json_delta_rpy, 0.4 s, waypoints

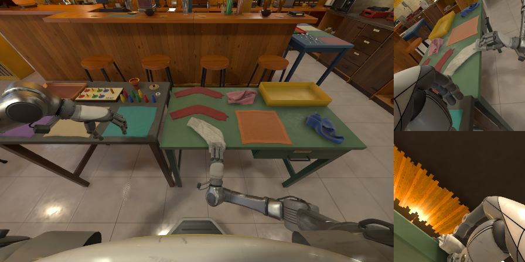R 510 -96 802, 99 -11 -9, 9 0 100, 14, tips 16 35 135, 25 64 136, 6 64 136, -11 63 132. L 461 343 1000, 0 0 -100, -50 87 0, 69, tips 12 -8 134, 25 -94 135, 7 -93 135, -11 -94 131. Base. Head 0 50. Camera 130 2 1415, 64 0 -77, 0 -100 0

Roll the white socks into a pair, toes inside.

{"right": {"position": {"x": 0.0, "y": 0.2, "z": 1.7}, "rotation": {"roll": -0.1, "pitch": 0.7, "yaw": 0.0}, "grip": 0.00, "thumb": {"thumb_x": 1.3, "thumb_y": 7.5, "thumb_z": 0.0}, "index": {"index_x": 0.1, "index_y": -9.9, "index_z": -0.5}, "middle": {"middle_x": 0.1, "middle_y": -7.7, "middle_z": -0.3}, "ring": {"ring_x": 0.0, "ring_y": -8.2, "ring_z": 0.1}}, "left": {"position": {"x": 0.2, "y": -0.2, "z": 0.0}, "thumb": {"thumb_x": -0.2, "thumb_y": 0.4, "thumb_z": -0.1}, "index": {"index_x": 0.0, "index_y": -0.4, "index_z": 0.0}, "middle": {"middle_x": 0.0, "middle_y": 0.1, "middle_z": 0.0}, "ring": {"ring_x": 0.1, "ring_y": -0.4, "ring_z": -0.1}}, "base": {"forward": 0.2, "left": 0.0, "turn_left": 0.0}}
